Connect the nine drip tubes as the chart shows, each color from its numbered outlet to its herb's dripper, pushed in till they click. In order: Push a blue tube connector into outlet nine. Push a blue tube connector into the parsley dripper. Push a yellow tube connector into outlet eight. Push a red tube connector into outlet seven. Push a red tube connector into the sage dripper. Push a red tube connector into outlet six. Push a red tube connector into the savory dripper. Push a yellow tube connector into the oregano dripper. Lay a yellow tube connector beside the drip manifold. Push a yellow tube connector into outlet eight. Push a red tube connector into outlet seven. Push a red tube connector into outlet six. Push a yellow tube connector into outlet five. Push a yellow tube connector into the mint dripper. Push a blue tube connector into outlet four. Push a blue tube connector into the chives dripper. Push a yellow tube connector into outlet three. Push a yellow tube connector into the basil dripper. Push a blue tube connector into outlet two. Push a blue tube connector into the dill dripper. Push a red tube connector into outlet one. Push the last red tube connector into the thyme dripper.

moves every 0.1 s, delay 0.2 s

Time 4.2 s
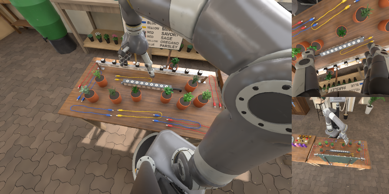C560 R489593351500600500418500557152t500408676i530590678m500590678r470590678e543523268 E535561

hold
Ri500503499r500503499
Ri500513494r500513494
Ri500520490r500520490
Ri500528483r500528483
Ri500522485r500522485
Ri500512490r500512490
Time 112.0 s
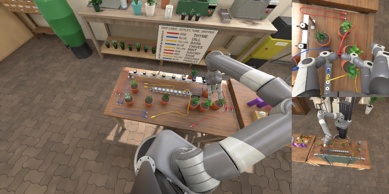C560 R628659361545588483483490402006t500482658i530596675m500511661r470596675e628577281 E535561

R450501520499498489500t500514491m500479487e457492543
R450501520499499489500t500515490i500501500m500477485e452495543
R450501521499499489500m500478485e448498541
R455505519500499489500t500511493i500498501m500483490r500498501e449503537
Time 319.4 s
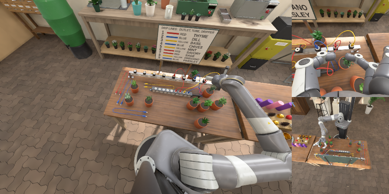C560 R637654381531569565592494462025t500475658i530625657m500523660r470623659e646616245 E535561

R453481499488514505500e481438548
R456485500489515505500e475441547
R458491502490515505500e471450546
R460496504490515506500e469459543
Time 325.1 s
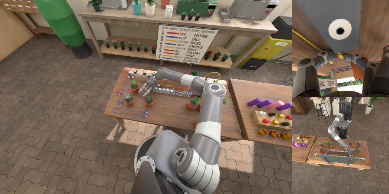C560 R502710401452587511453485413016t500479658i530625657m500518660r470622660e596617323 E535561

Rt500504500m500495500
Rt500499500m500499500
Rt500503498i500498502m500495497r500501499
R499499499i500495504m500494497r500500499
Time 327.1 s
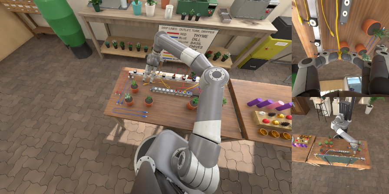C561 R505653402475596489498488401006t500482659i530611668m500512660r470612667e577590327 E535561

R498468500502484490500t500512493m500484490r500494503e468489504
R498468500502484489500e467485500
R497468499503485489500t500513491i500495503m500483489r500495503e469483499
R497468499503485490500t500514491i500493505m500482489r500496502
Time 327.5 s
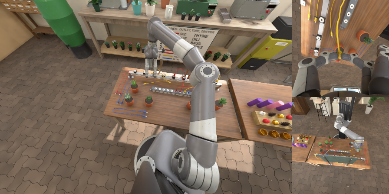C561 R505638402492599488521490403006t500482659i530613666m500511660r470606670e564585328 E535561

R498468498504484491500i500492505m500481488r500496502
R498468498505484491500
R498466498505485490500t500515490m500480487r500497502
R497463497506486490500i500496502
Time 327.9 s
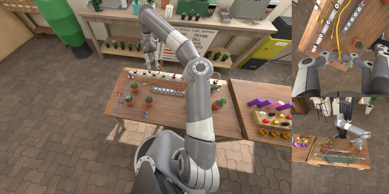C561 R505626401506600493539491409006t500482659i530606671m500511660r470602672e556579327 E535561

R495459496507487490500t500516489i500496502m500479486r500497502
R495452495508488489500i500495502m500478486r500497501
R493448494509489488500t500517489i500495502r500497501
R492447493510489488500t500517488i500495502m500477485r500497501e484478485
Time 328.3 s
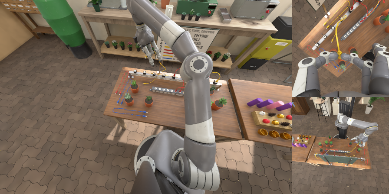C561 R503609400521598505557492418006t500482659i530601673m500511660r470599674e549570323 E535561

R493448493510489489500
R494448493510489490500
R493448493511489490500
R493448493512489491500
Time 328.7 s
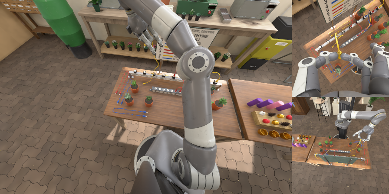C561 R500585398535591524569493428006t500482660i530596675m500510660r470596675e541560316 E535561

R494448493512489491500
R494450493511490492500
R494454494511491493500i500499501m500478486r500499501
R495465496509493495500
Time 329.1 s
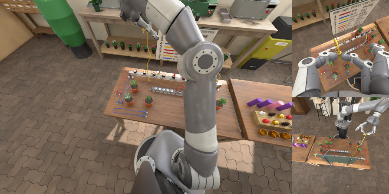C560 R498562395541579545579494439006t500482660i530596675m500510660r470596675e539551309 E535561

R498478498506495496500
R499490499
hold
hold
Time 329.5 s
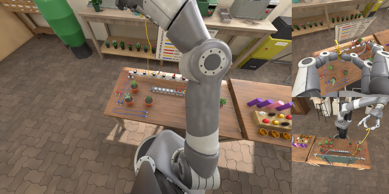C560 R496548394541571557584494447006t500482660i530595676m500510660r470595676e539546304 E535561

hold
hold
hold
hold
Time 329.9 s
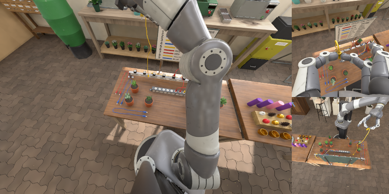C560 R496548394541571557584494446006t500482660i530595676m500510660r470595676e539546304 E535561

hold
hold
R505500494501500500500
R511501486502500500500
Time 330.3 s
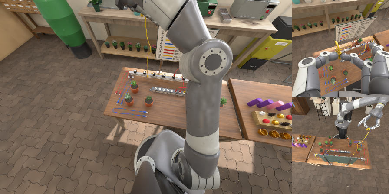C560 R496549394541571557584494446006t500482660i530595676m500510660r470595676e539546304 E535561

R520500474502501499500e534476475
R525502466502501498500e537469461
R526503464502501498500
R525504466501501499500t500518487m500479487e532481465
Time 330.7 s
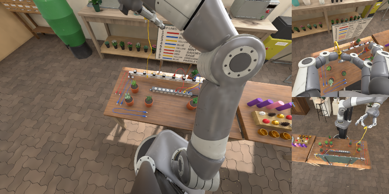C561 R502549386542568560584495446006t500482660i530595676m500510660r470595676e548540299 E535561

R524504468501501499500e530487472
R523503468501501499500e527490473
R523502467501501499500e525491472
R523502468501501498500e524493473
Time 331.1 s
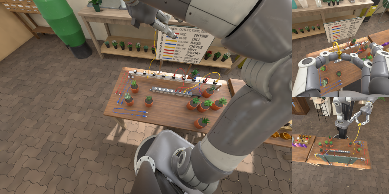C561 R513551371544564562584496445006t500482660i530595676m500511660r470595676e564531283 E535561

R523503469501502498500e524496475
R524503469501502499500e524499477
R526503465501502498500e528502477
R529502461502502498500
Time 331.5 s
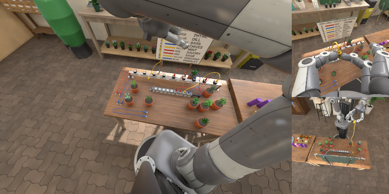C560 R523553357546561564583495444006t500482660i530595676m500511660r470595676e576528271 E535561

R530503459502502498500
R531504459502502497500
R528509463502502497500e529509476
R525515469502502498500e529515493
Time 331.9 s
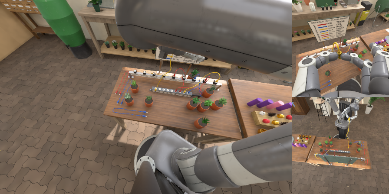C560 R537555338549556567582495443006t500482660i530595676m500511660r470595676e594531257 E535561

R521524479501501498500e527519507
R517532487501501498500e522518510
R513537490501501499500
R510539492501501499500e510506495
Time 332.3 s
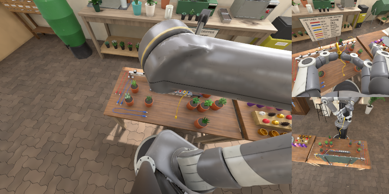C560 R546563328551553568582495443006t500482660i530595676m500511660r470595676e604537256 E535561

R503538497501501499500e500498494
R494537502e491494504
R485536507e483491515
R479535510499500501500e476489521
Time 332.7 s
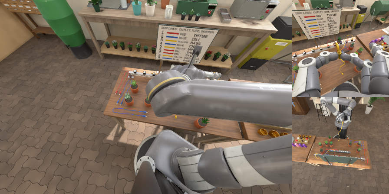C560 R549581326553550569581495442006t500482660i530595676m500511660r470595676e609540256 E535561

R477535511e471489522
R477534512499500501500t500518486m500479488e470490522
R479534515e470492523
R482534518e471494524
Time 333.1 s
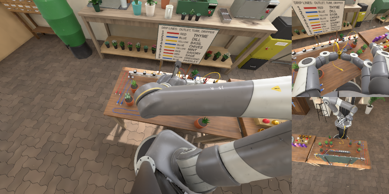C560 R539598331554550568580494441006t500482660i530595676m500511660r470595676e594533265 E535561

R485534521e473497525
R487533524500499501500t500516488m500476484e475501527
R488533526501499501500t500513492m500474481e476506530
R489534527501499500500e479511534
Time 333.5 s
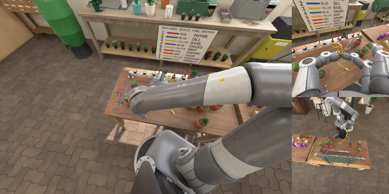C560 R533612339554550567580494440004t500486655i530595676m500514664r470595676e583531272 E535561

R490534527e483516538
R491534527e488521539
R496533527501499500500t500511494m500473479e494524538
R501533527e499527536
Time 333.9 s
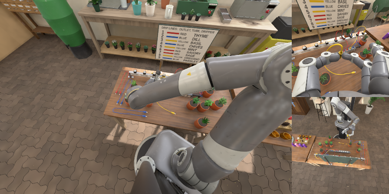C560 R529628352555549568580494440004t500486655i530595676m500514664r470595676e570537291 E535561

R505533528e504529533
R508533528e508530530
R509533528e509532528
R509533528501499500500t500511495m500473478e509533526
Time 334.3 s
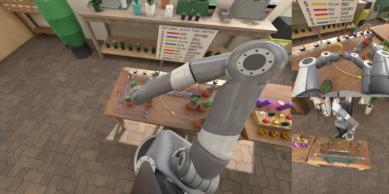C561 R530641362555548568579494440004t500486655i530595676m500514664r470595676e569546302 E535561

R512532526e510533522
R515532523501500500500e513531519
R521531519t500511495m500472476e517529514
R526531515e521526509
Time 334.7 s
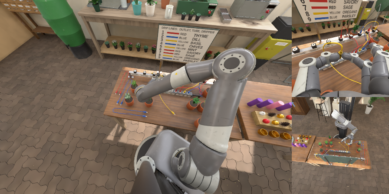C561 R535655374556547569579494439004t500486656i530595676m500513664r470595676e572559313 E535561

R529531511501499500500e523525506
R530530509e524524504
R531530507e525524502
R531530506t500511495m500471475e524524501
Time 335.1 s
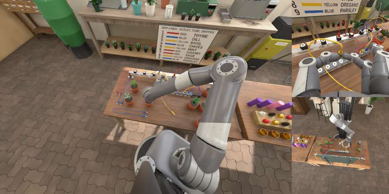C561 R548670381556546569579495439005t500485656i530595676m500513664r470595676e582573318 E535561

R530531504501499500500e523523500
R526531501501498500500e520523500
R520528499e514522501
R513525499e509518502
